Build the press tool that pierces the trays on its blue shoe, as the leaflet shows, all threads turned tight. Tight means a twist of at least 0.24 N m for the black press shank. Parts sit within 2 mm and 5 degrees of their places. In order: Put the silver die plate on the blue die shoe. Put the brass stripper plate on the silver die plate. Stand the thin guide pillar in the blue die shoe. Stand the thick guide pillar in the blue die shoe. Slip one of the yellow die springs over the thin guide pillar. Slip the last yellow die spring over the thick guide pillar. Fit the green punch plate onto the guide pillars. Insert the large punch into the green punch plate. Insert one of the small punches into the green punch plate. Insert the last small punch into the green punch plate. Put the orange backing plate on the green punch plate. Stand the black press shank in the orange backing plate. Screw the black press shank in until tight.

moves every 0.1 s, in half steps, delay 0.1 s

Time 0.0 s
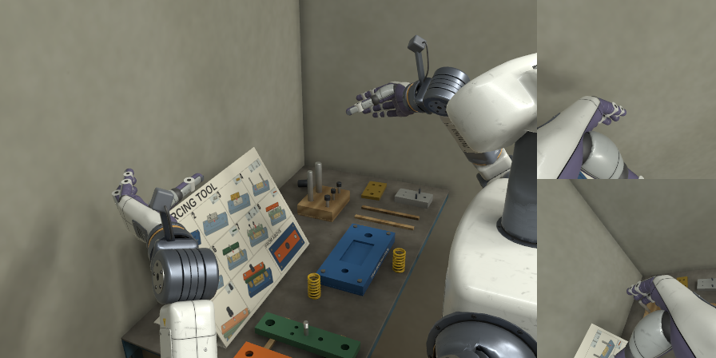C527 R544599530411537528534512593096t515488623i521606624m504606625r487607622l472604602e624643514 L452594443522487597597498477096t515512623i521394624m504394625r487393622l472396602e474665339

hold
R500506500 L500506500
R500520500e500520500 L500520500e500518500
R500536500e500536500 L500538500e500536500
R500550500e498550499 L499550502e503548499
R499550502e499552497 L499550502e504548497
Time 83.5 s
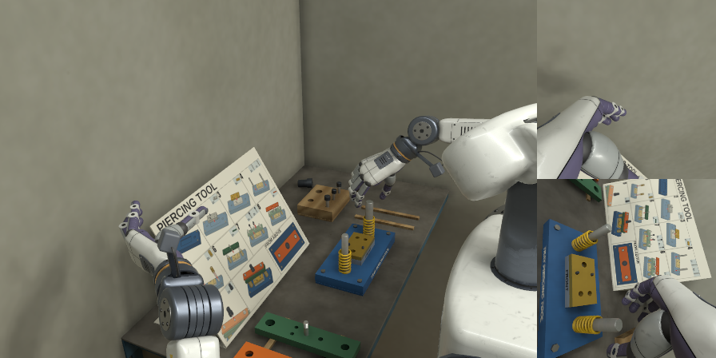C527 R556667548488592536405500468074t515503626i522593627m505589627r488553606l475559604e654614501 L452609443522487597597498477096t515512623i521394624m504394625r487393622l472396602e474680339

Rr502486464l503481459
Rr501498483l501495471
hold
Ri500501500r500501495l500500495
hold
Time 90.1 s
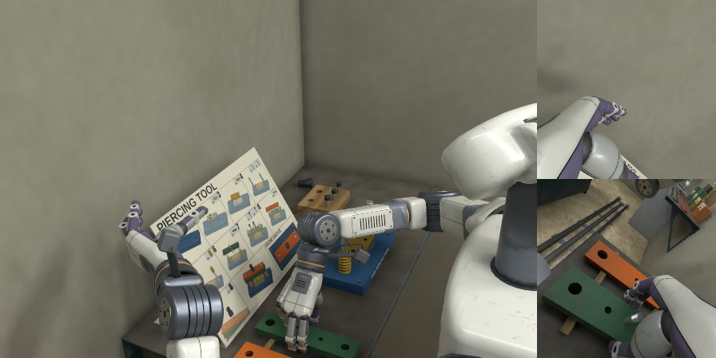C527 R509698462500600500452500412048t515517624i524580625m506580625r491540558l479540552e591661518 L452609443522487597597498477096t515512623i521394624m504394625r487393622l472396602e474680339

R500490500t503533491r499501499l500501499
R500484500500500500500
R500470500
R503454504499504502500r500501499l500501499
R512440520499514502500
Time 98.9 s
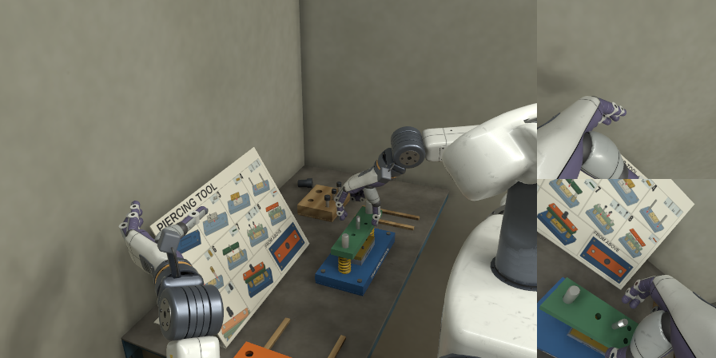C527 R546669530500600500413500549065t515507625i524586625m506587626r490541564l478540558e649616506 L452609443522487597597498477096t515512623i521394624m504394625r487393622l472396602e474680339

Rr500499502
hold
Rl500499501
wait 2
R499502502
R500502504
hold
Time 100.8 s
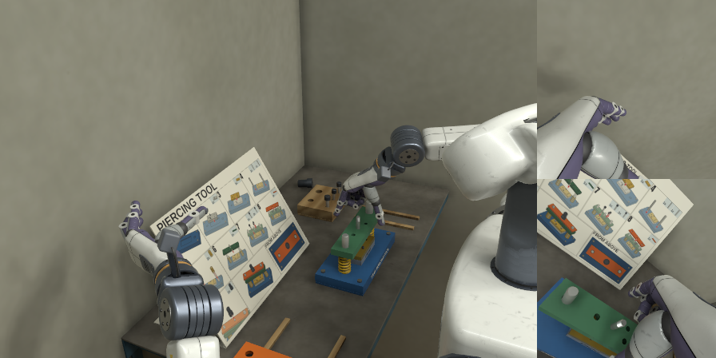C527 R546670531500600500413500549070t515488623i516603625m506543579r490540566l479539560e649616506 L452609443522487597597498477096t515512623i521394624m504394625r487393622l472396602e474680339

Rm500500496
hold
hold
hold
R497494510503496499500t500517502i500488501
R494486524506492497500
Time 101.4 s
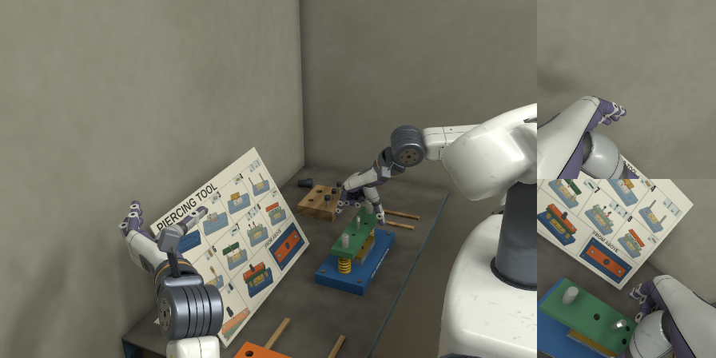C527 R546670531500600500413500549070t515488623i515602625m506543575r490540566l479539560e649616506 L452609443522487597597498477096t515512623i521394624m504394625r487393622l472396602e474680339

R488476548510484494500t500515501i500489500
R484472567515476494500t500510499i500492499
R481474576517472493500t500510499i500490499
R481480581520470493500t500512500i500489500
R481488585522468494500t500512500i500488500
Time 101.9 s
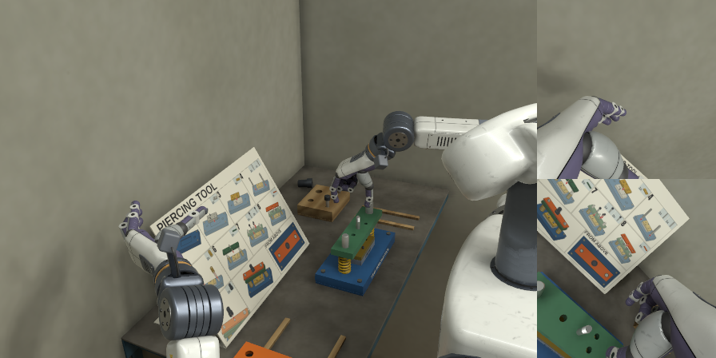C527 R542664546504599512405500532037t515511624i515583625m506543575r490540566l479539560e641623512 L452609443522487597597498477096t515512623i521394624m504394625r487393622l472396602e474680339

R482494583521470495500t500510500i500488500
R481500585523470496500t500508500i500495500
R481508585523468496500t500501500i500495500
R482518583522468498500t500502500
R483528582522470501500t500505499i500493499m500500499r500500499l500500499
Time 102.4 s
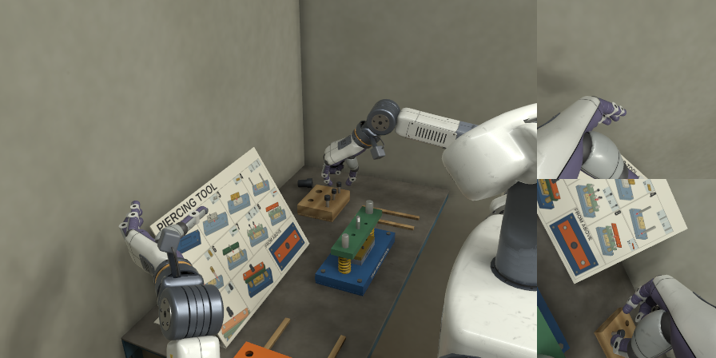C527 R537663568502595531400500505019t515523624i516571625m506543575r490540566l479539560e630632518 L452609443522487597597498478096t515512623i521394624m504394625r487393622l472396602e474680339

R484540580521470503500t500502500i500499500m501500500r500501500l501500500
R486548572520472502500t500507499i500493499m500500499r500500499l500500499
R488542555515480501500t499499500i499502500m500500501r500500501l500500501
R492530535511488501500
R497514514t500496501
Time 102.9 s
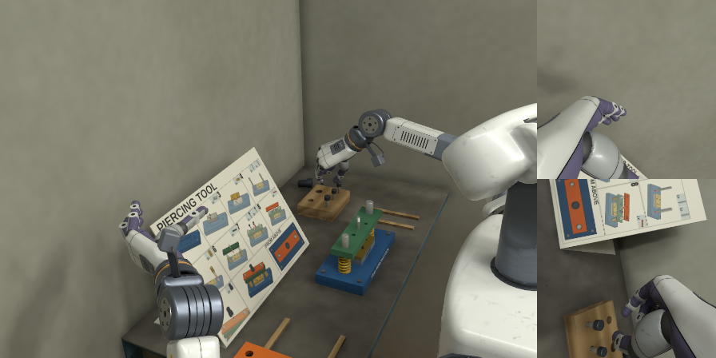C527 R533674587492589544402500482014t515527624i515567625m506543575r490540566l478539560e621639520 L452609443522487597597498477096t515512623i521394624m504394625r487393622l472396602e474680339

hold
Rr500500499l500500499
hold
Rm500500499
R500506500
R500518500
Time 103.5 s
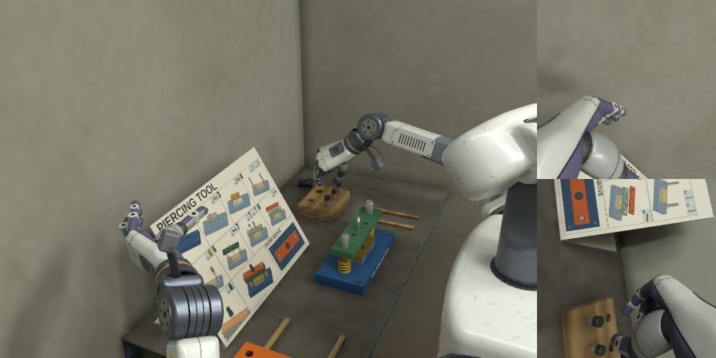C527 R533674588491589545402500482017t515524625i515569625m506543574r490540566l478539559e621640520 L452609443522487597597498477096t515512623i521394624m504394625r487393622l472396602e474680339

R501532498
R501546498500498500500
R500548500
R500536500500500500500
R500522500
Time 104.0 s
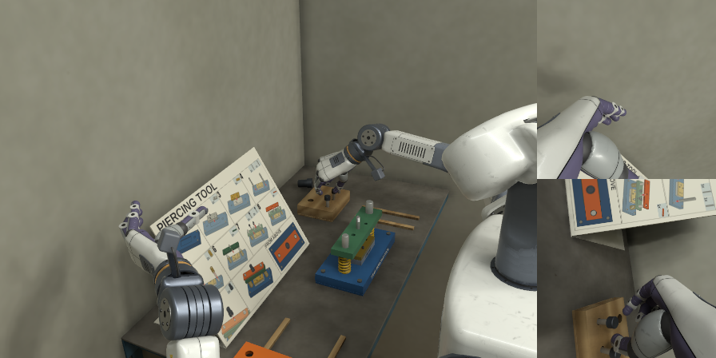C527 R533684587491589545402500481017t515524625i515569625m506543574r490540566l478539559e622642520 L452609443522487597597498477096t515512623i521394624m504394625r487393622l472396602e474680339

hold
hold
hold
Rt500506500i500496501
hold
Rt500506500i500495500
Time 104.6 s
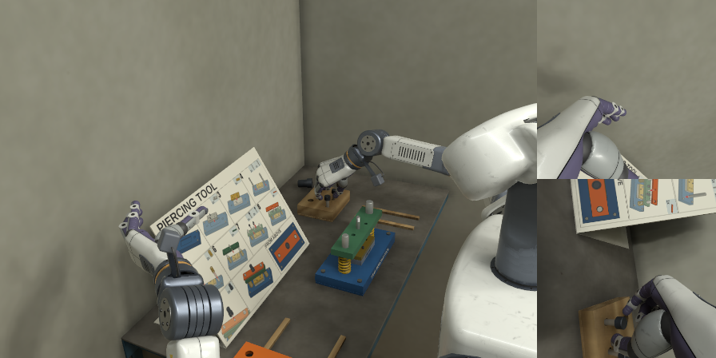C527 R533685587491589545402500481012t515528625i515566626m506543574r490540566l478539559e622642520 L452609443522487597597498477096t515512623i521394624m504394625r487393622l472396602e474680339

Rt500505500i501492500
Rt500505500
Rt500505500i501493500
Rt500504498i500495498
Rt501508497i501491496m500500497r500501498l501501498
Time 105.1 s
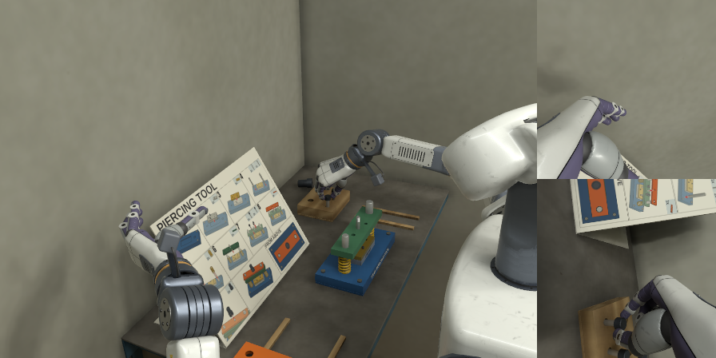C527 R533685587491589545402500481005t515532625i516561627m506543574r490540566l478539559e622642520 L452609443522487597597498477096t515512623i521394624m504394625r487393622l472396602e474680339

Ri501492497r500500497
Rt501510498i502491498m500500497l501501497
Ri501492498m500500497r500500497
Ri501491498m500500497r500500497l500500498
hold
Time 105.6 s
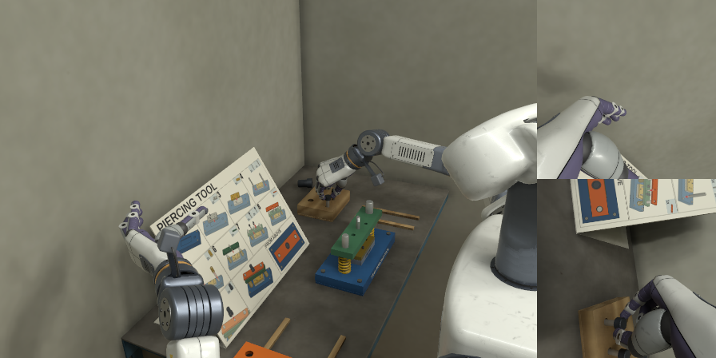C527 R533685587491589545402500481005t515532625i515561626m506544569r491540561l479540556e622642520 L452609443522487597597498477096t515512623i521394624m504394625r487393622l472396602e474680339

R500498500m500500497r500500497l500500498
R500486500
R500470500
R500444496m500501498r499501499l500501498
R502426488500498500500
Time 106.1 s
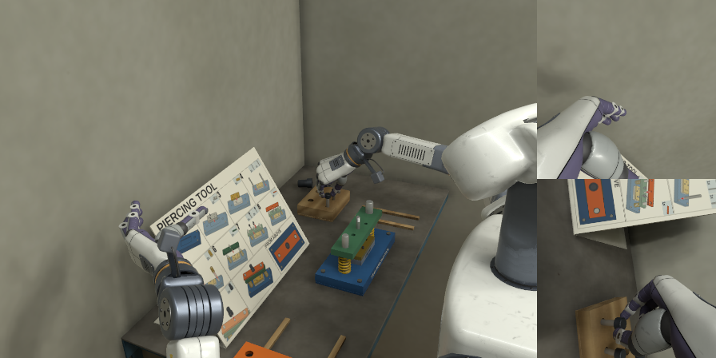C527 R533680587491589545402500481005t515533625i515561626m506544566r490540559l479540553e622641520 L452609443522487597597498477096t515512623i521394624m504394625r487393622l472396602e474680339

R508420461500496500500
R513428434500494500500m500500499r500501499
R517436418500492500500
R518438412500490500500
R517440411498490499500
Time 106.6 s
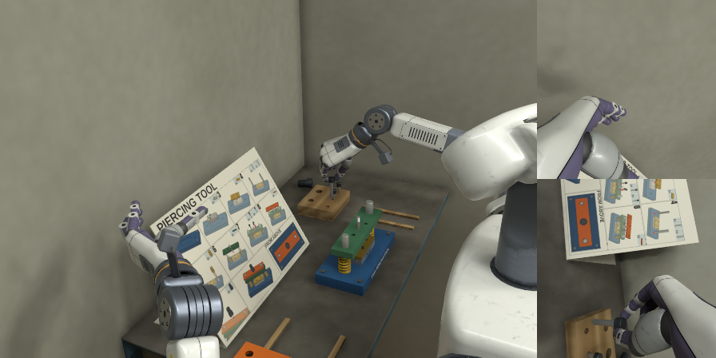C527 R536663574489588545403500477005t515533625i515561626m507545565r490542558l478541552e633631517 L452609443522487597597498477096t515512623i521394624m504394625r487393622l472396602e474680339

R517440411498490499500
R517442411497490501500
R518444409499490502500e541468475
R518452405500488500500
R517466402498486499500
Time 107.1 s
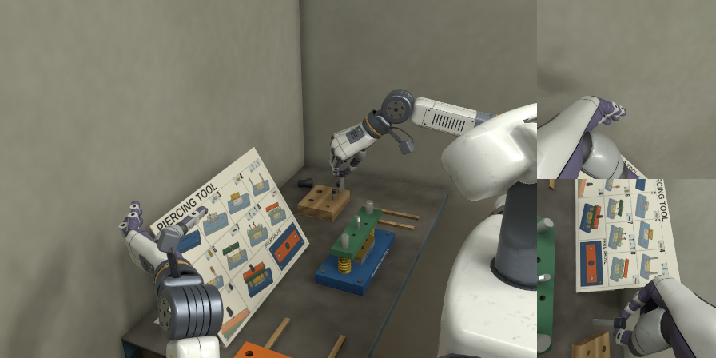C527 R540648551485588544405500468005t515533625i515561626m507545565r490542558l478541552e644621510 L452609443522487597597498477096t515512623i521394624m504394625r487393622l472396602e474680339

R512496402498482499500
R510526407497478501500
R505554421497478501500
R501566439499480502500
R500558463500486500500
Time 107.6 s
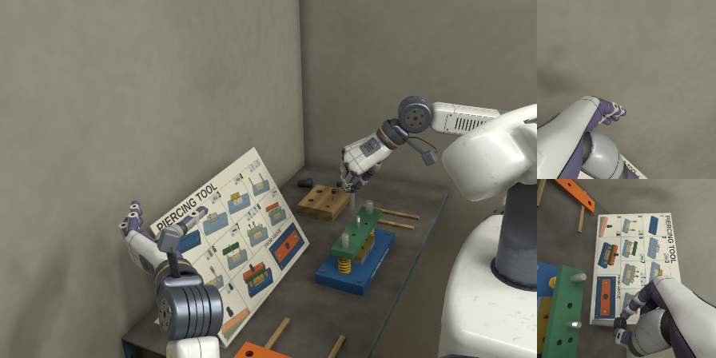C527 R542653528478589541412500453005t515533625i515561626m507545565r490542558l478541552e652615503 L452609443522487597597498477096t515512623i521394624m504394625r487393622l472396602e474680339

R500542479
R499520493
hold
hold
R500500500
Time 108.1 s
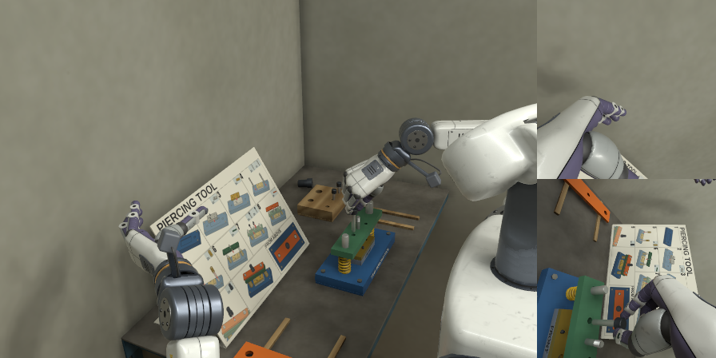C527 R542660524477589540414500449005t515533625i515561626m507545565r490542558l478541552e653615503 L452609443522487597597498477096t515512623i521394624m504394625r487393622l472396602e474680339

R500502500
R499504497498500499500
R499508497
R501510498
R500510500
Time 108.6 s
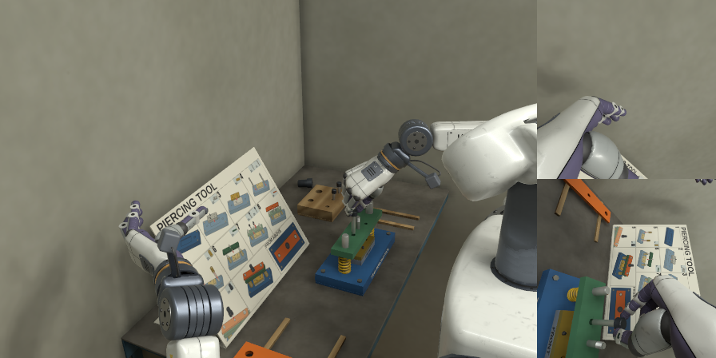C527 R542662523477589539414500449005t515533625i515561626m507545565r490542558l478541552e652615503 L452609443522487597597498477096t515512623i521394624m504394625r487393622l472396602e474680339

R500510500
R500512500
R500512500
R500510500
R500510500
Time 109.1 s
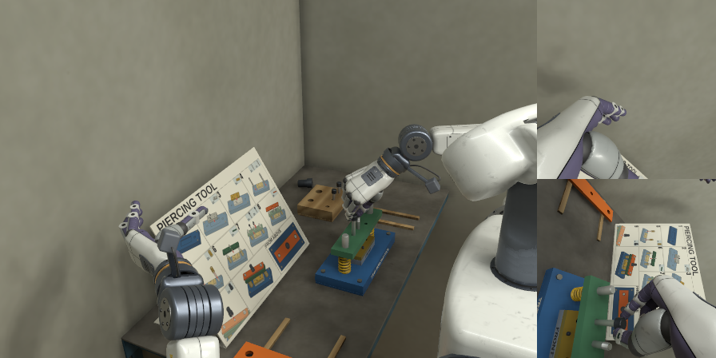C527 R542665523477589539414500449005t515533625i515561626m507545565r490542558l478541552e652615503 L452609443522487597597498477096t515512623i521394624m504394625r487393622l472396602e474680339

R500510500
R500512500
R500512500
R500512500
R500510500
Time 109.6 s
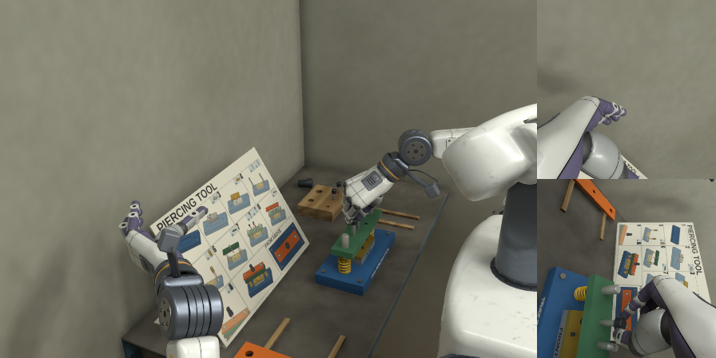C527 R542668523477589539414500449005t515533625i515561626m507545565r490542558l478541552e652615503 L452609443522487597597498477096t515512623i521394624m504394625r487393622l472396602e474680339

R500510500
R500510500
R500512500
R500512500
R500510500
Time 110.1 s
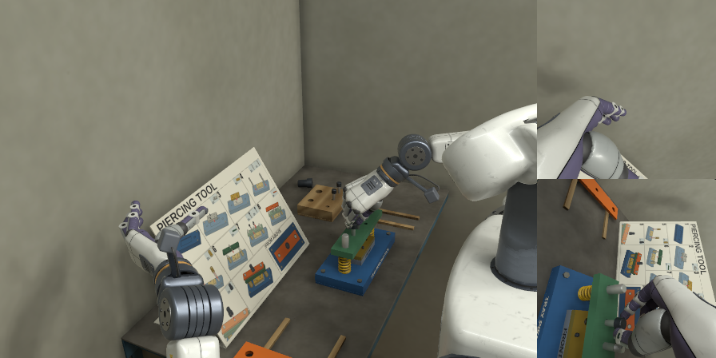C527 R542671523477589539414500449005t515533625i515561626m507545565r490542558l478541552e652615503 L452609443522487597597498477096t515512623i521394624m504394625r487393622l472396602e474680339

R500510500
R500510500
R500512500
R500512500
R502512501
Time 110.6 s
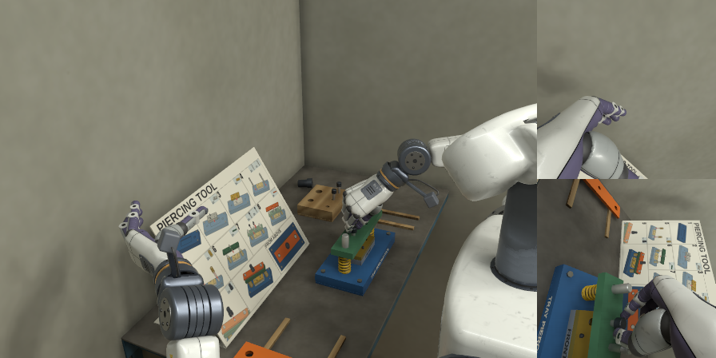C527 R542673523477589539414500449005t515533625i515561626m507545565r490542558l478541552e651615504 L452609443522487597597498477096t515512623i521394624m504394625r487393622l472396602e474680339

R500510500
R500510500
R500510500
hold
R500500500
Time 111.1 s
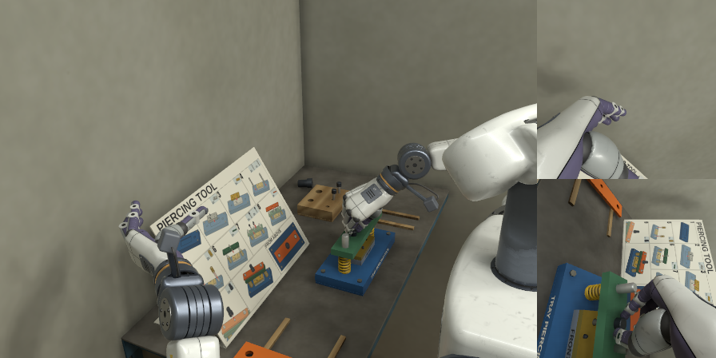C527 R542675523477589540414500449005t515532625i515560626m507545565r490542558l478541552e651615504 L452609443522487597597498477096t515512623i521394624m504394625r487393622l472396602e474680339

hold
hold
hold
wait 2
R502500501t500504499i501495499
R502498501t500501500i500500501
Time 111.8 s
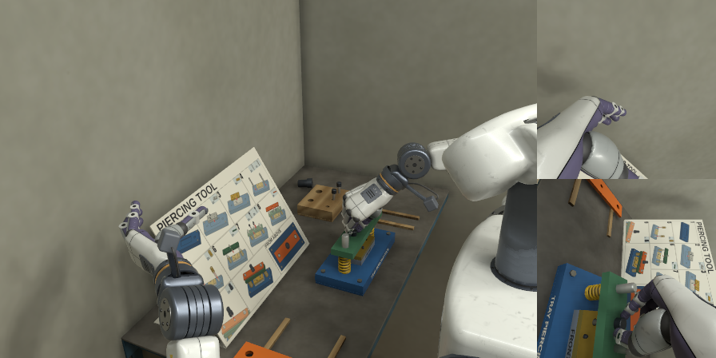C527 R542675523477589539414500449005t515532625i515561626m507545565r490542558l478541552e651615504 L452609443522487597597498477096t515512623i521394624m504394625r487393622l472396602e474680339

Rt500498500i500502500
R500494500t500496500i499504499
R500484500t500491499i499508498m500500502r500500502l500500502
R501470503t500494500m500499505r500498503
R502446513t500497500i500504500m500500504r500499506l500498505
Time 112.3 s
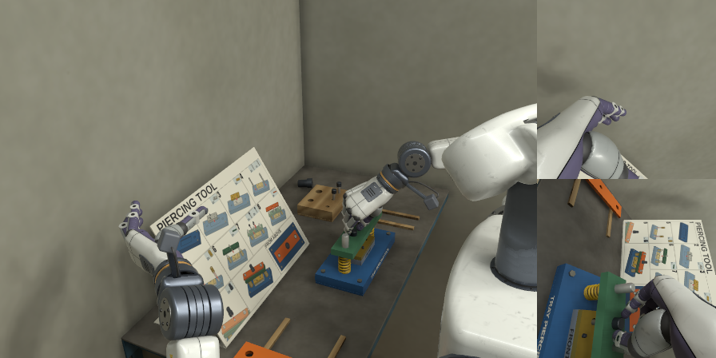C527 R542672523477589539414500449015t515526625i515567626m507544566r490541559l478541553e652614503 L452609443522487597597498477096t515512623i521394624m504394625r487393622l472396602e474680339

R504428527500502500500i501500500m500501504
R504422550500506500500t500501500m500501503r500500504l500500503
R506430569500510500500i500498500l501500502
R505446587502510501500m500500502r500500502
R502466597502508501500
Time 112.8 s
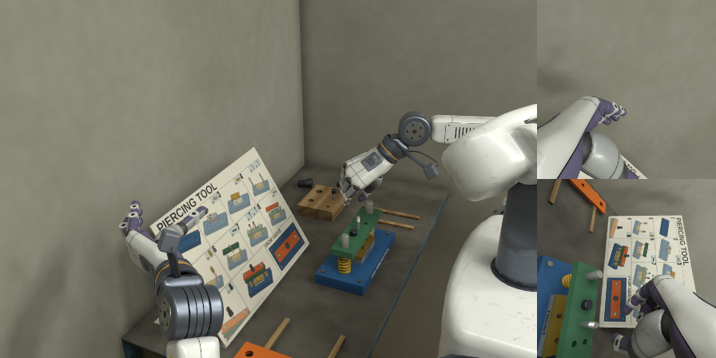C527 R544654537479589541411500454016t515525625i515568626m507545571r490540565l479539558e650616505 L452609443522487597597498477096t515512623i521394624m504394625r487393622l472396602e474680339

R498492604500508500500m499500502l500500501
R494512604500508500500
R492530603503506499500m500499501
R490540602503506499500m500499501
R488546596
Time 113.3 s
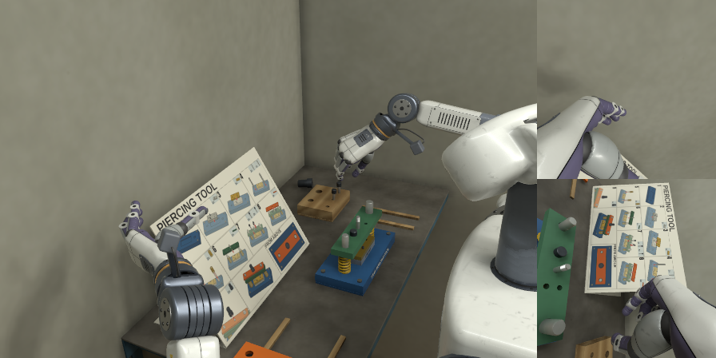C527 R542657564481589542409500459016t515525625i515568626m506544573r490540566l479539559e640625513 L452609443522487597597498477096t515512623i521394624m504394625r487393622l472396602e474680339

R489546594502506501500m500500501
R489546594
R489546594502506501500
R488546589
R489542583503504499500
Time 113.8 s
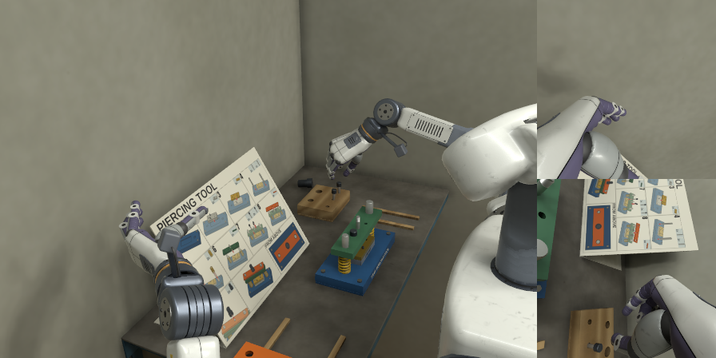C527 R540668586482589543407499463016t515525625i515568626m506544574r490540566l479539559e623637520 L452609443522487597597498478096t515512623i521394624m504394625r487393622l472396602e474680339

R491532563503504499500
R494518540
R499506518
hold
hold
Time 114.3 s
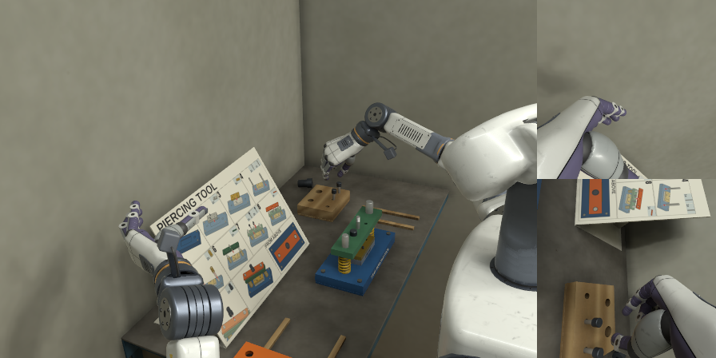C527 R538674597483588544407500464016t515525625i515568626m506544574r490540566l479539559e613641522 L452609443522487597597498477096t515512623i521394624m504394625r487393622l472396602e474680339

hold
R499500502
hold
R500500500
R501506498
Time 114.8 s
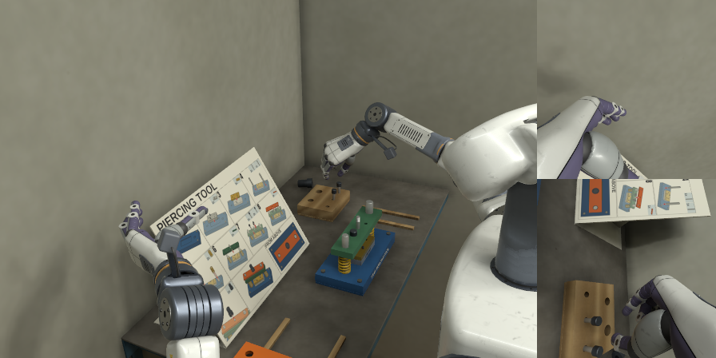C527 R538674598483588544407500464016t515525625i515568626m506544574r490540566l479539559e613641522 L452609443522487597597498477096t515512623i521394624m504394625r487393622l472396602e474680339

R504516497
R504530497
R504546497
R501548498
R500538500
